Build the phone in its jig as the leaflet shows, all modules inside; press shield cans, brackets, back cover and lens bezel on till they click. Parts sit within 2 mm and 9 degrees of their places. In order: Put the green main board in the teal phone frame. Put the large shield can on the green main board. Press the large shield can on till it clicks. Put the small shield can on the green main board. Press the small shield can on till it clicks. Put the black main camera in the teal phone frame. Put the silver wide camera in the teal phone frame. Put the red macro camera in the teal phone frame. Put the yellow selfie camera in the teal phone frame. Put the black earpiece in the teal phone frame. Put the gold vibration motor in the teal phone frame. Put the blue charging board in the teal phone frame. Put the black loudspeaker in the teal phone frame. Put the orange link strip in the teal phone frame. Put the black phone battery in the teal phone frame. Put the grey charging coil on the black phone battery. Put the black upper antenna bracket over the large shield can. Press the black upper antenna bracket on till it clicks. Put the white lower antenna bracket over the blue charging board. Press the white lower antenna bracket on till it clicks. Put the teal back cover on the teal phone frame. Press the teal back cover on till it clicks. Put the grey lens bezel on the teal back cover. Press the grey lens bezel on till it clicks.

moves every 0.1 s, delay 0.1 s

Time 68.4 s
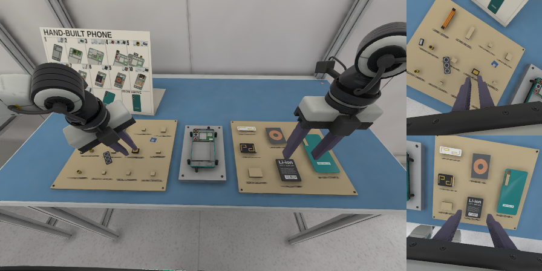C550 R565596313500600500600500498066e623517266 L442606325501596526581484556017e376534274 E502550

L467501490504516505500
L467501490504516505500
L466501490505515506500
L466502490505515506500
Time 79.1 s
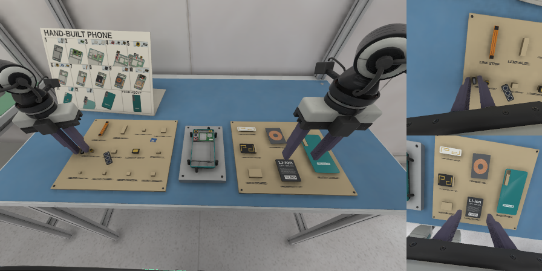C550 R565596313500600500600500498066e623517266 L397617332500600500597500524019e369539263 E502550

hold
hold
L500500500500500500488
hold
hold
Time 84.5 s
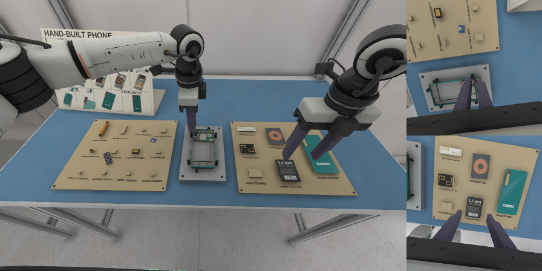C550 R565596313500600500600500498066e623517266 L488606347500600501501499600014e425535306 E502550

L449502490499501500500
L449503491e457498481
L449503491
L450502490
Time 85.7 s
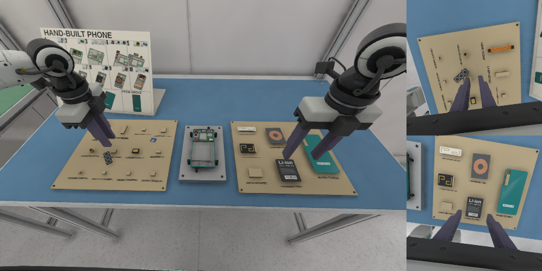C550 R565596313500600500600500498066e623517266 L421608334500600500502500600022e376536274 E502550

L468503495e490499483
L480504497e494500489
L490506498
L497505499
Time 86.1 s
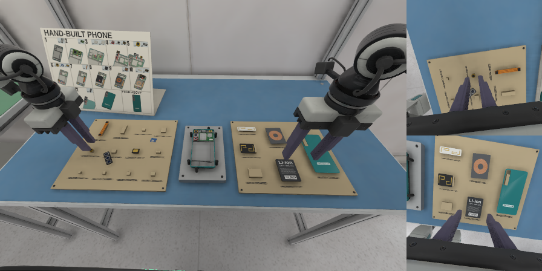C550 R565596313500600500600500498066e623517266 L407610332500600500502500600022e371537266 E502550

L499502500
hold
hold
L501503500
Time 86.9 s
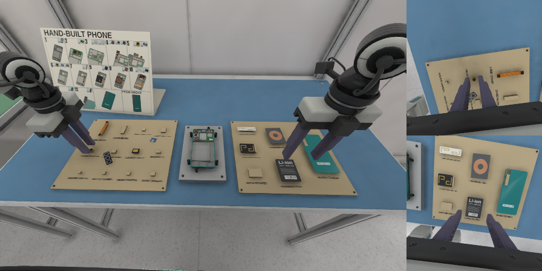C550 R565596313500600500600500498066e623517266 L406613332500600500502500600022e371538266 E502550

L500504500
L500503500
hold
hold
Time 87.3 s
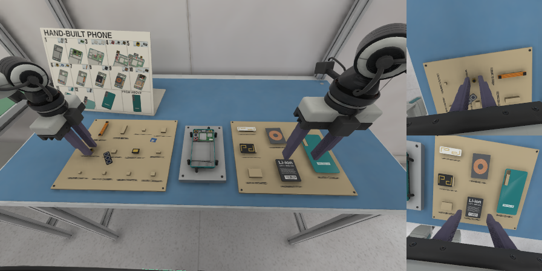C550 R565596313500600500600500498066e623517266 L406615332500600500502500600022e371538266 E502550

L500500500500500500487
hold
hold
hold
L500500500500500500497
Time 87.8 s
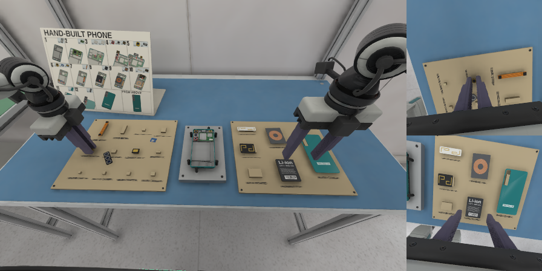C550 R565596313500600500600500498066e623517266 L406615332500600500502500600011e371538266 E502550

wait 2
L500494500
L503487500
L516484497
L532486494
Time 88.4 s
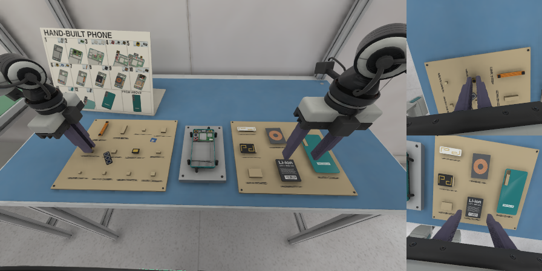C550 R565596313500600500600500498066e623517266 L406612332500600500502500600011e371538266 E502550

L544491493
L551495492
L553497492e516496524
L553497491e520493526
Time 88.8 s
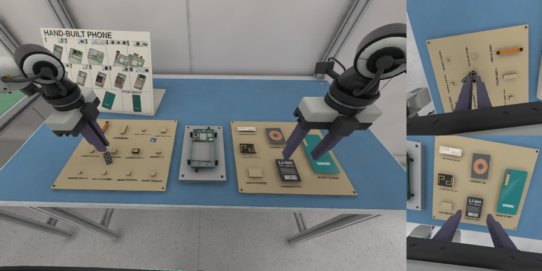C550 R565596313500600500600500498066e623517266 L424608329499600500502500600011e375536273 E502550

L554497491
L553498491
L553497492
L553498491
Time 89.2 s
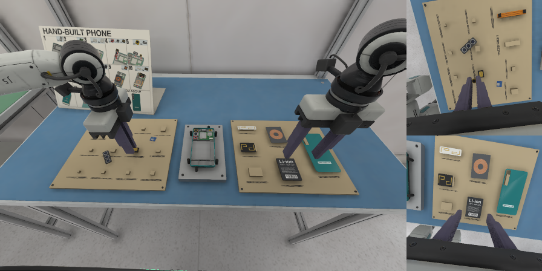C550 R565595313500600500600500498066e623516266 L448606325499600500502500600011e385533285 E502550

L554498491
L554498492
L553498492
L553498491
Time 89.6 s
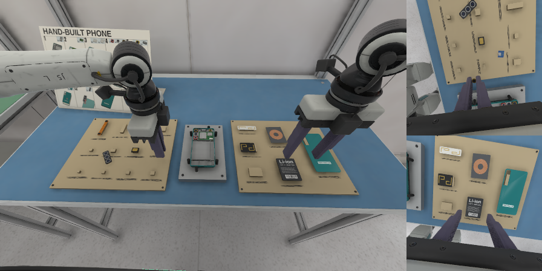C550 R565595313500600500600500498066e623516266 L471605321499600500502500600011e401533297 E502550

L552498491
L550498492e544497514
L544499493500499499500e539496510
L535502495
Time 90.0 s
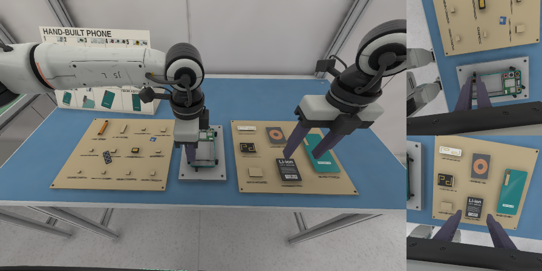C550 R565595313500600500600500498066e622517266 L494604317499600500502500600011e421533305 E502550

L521506497
L510507499
L503505499
hold
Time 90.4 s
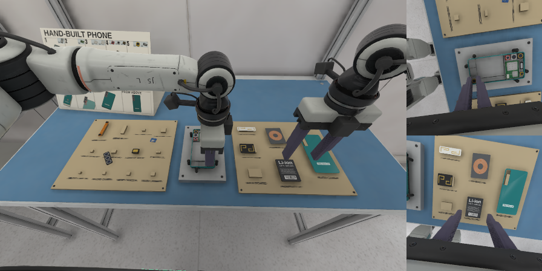C550 R565596313500600500600500498066e623517266 L505607316500600499501501600011e431534307 E502550

hold
hold
L500502501
L500504501501501500500
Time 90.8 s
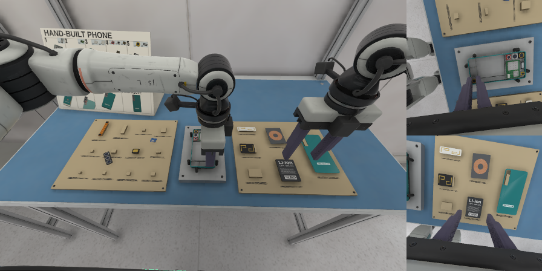C550 R565596313500600500600500498066e623517266 L505608316500600500501500600011e430534307 E502550

L500505500
L500505500
L500504500
L500502500499500500506
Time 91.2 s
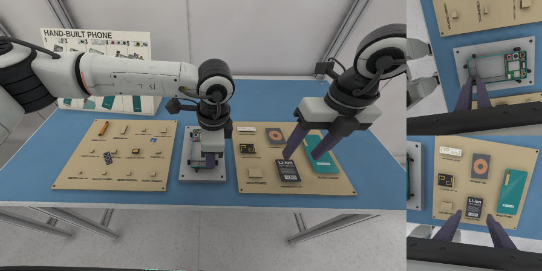C550 R565596313500600500600500498066e623517266 L505610316500600500502500600011e430535307 E502550

hold
L500500500500500500500
hold
hold
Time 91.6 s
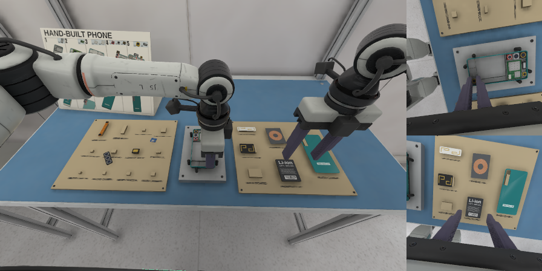C550 R565596313500600500600500498066e623517266 L505610316500600500502500600016e431535307 E502550

hold
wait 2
L500494500
L498489501
L487488507500502500500
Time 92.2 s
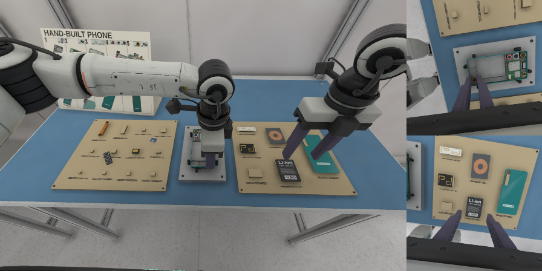C550 R565596313500600500600500498066e623517266 L505609316500600500502500600017e431535307 E502550

L475491514500503500510
L465495520500504500500
L459499524500504500500
L457501526500504500500
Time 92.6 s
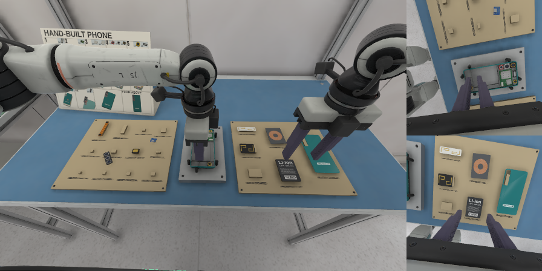C550 R565596313500600500600500498066e623517266 L495605321500600500506500600017e422533305 E502550

L456502525500504500500
L456502525500505500500
L457502525500505501500
L459503525500504501500
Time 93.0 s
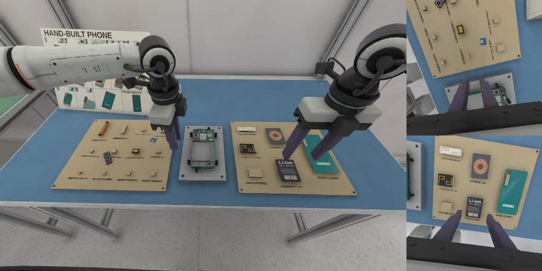C550 R565596313500600500600500498066e623517266 L476606333501600500513500599027e407534300 E502550

L461504523500504500500
L467507519500503500500
L475510514500503501500
L486511508
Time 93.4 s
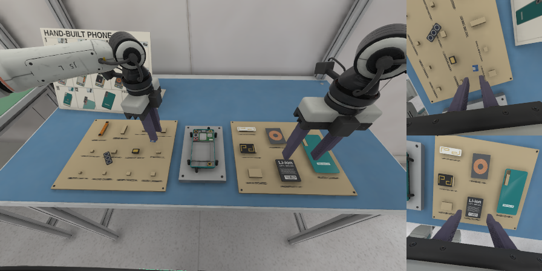C550 R565596313500600500600500498066e623517266 L459608342501600500519500598027e400536296 E502550

L495510504
L499506501501500500500
hold
hold
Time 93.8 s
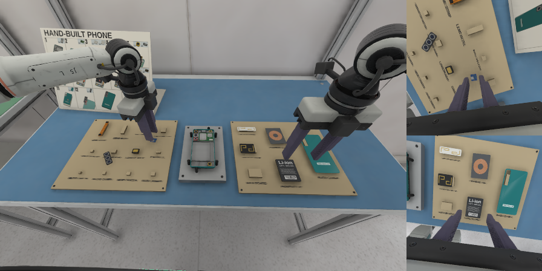C550 R565596313500600500600500498066e623517266 L455612345500600500521500598027e399538296 E502550

hold
L500504500
L501509499
L501511499
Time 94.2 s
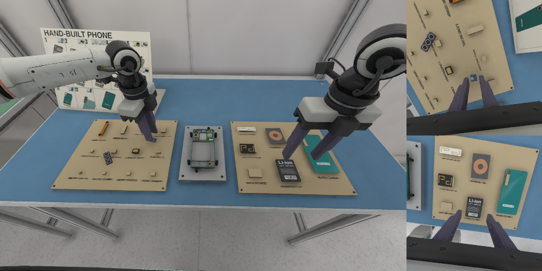C550 R565596313500600500600500498066e623517266 L455613345500600500521500598027e398538296 E502550

L500511499
L500509500
L500507500
L500504500
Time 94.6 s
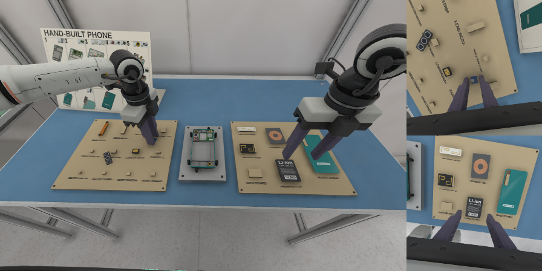C550 R565596313500600500600500498066e623517266 L455617344500600500521500598027e399540296 E502550

L500502500
L500502500500500500486
hold
hold
hold
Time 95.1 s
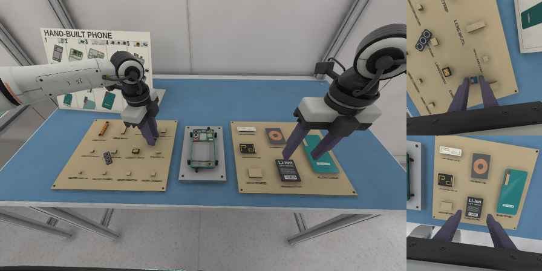C550 R565596313500600500600500498066e623517266 L455618344500600500521500598025e399541296 E502550

hold
hold
L500502500500500500494
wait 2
L499496500
L500490500
Re500501500 L506480497500499500500e501488501
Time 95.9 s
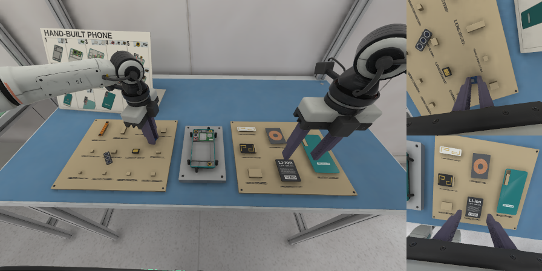C550 R565596313500600500600500498066e623517266 L455617344500600500521500598016e399540296 E502550

L514475491500497500500e505484503
L526478484500496500500
L535484477499496500500
L540491474499496500500
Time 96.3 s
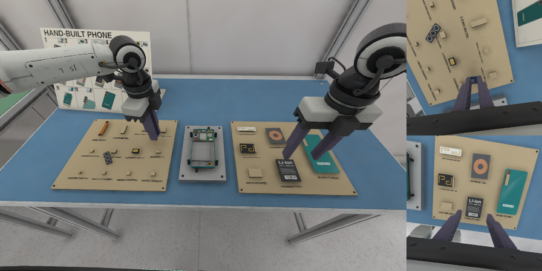C550 R565596313500600500600500498066e623517266 L461608341500600501517499599016e400535297 E502550

L541496474500495500500
L541498474500495500500
L541498474500496500500
L540499474500496499500
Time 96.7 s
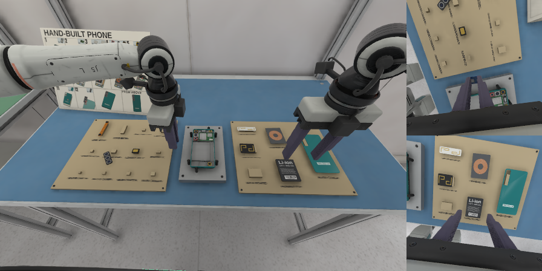C550 R565596313500600500600500498066e623517266 L479605329499600500510500600016e410533301 E502550

L538499475500496499500
L532501479499496500500
L525503484499497500500
L515505491
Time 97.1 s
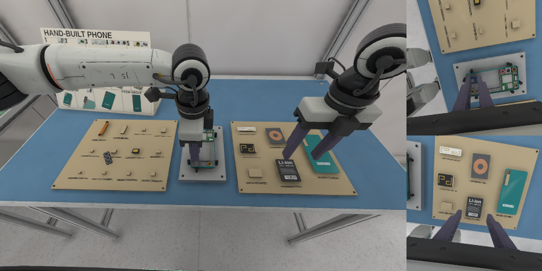C550 R565596313500600500600500498066e623517266 L495605318499600500504500600016e422533305 E502550

L507507496
L502505499
hold
hold
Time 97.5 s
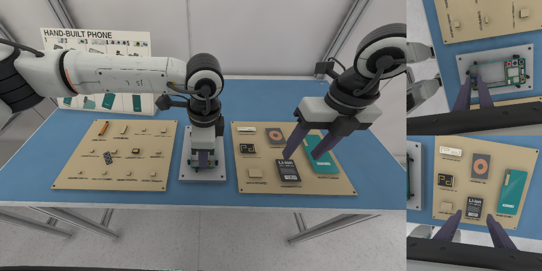C550 R565596313500600500600500498066e623517266 L500607316500600500502500600016e426535306 E502550

L500500500
hold
L500502500
L500505501
L500506501
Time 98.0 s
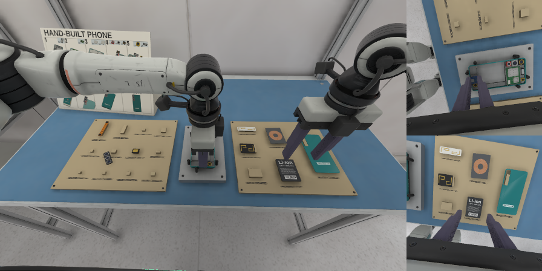C550 R565596313500600500600500498066e623517266 L500608316500600500503500600016e426535306 E502550

L500505500
L500503500
L500502500500499500510
L500501500500499500506
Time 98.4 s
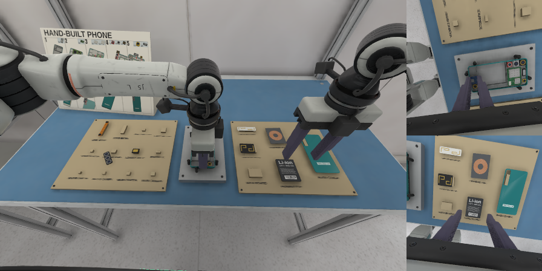C550 R565596313500600500600500498066e623517266 L500610316500600500503500600016e426536306 E502550

hold
hold
hold
hold
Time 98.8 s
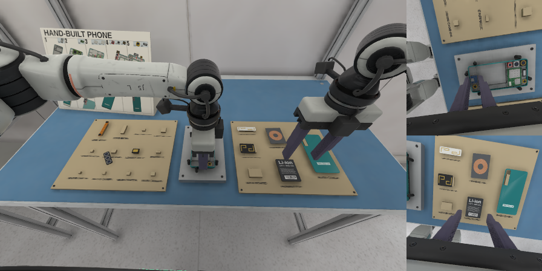C550 R565596313500600500600500498066e623517266 L500610316500600500502500600022e426536306 E502550

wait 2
L500494500500501500500
L498489500500504500500
L491489502500509500500
L483492504500515500510
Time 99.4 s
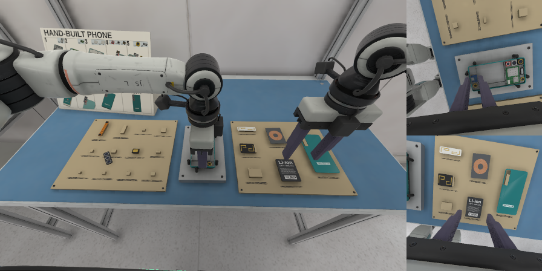C550 R565596313500600500600500498066e623517266 L499607316500600500506500600022e425535306 E502550

L478495505500518500500
L477498505500518500500
L477500505500517500500
L477501505500517500500
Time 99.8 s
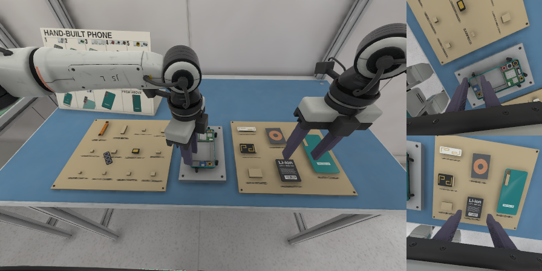C550 R565596313500600500600500498066e623517266 L491605318500600500529500596032e417534304 E502550

L477501505500518500500
L477501505500518500500e481498492
L477502505500517500500
L477501505500517501500
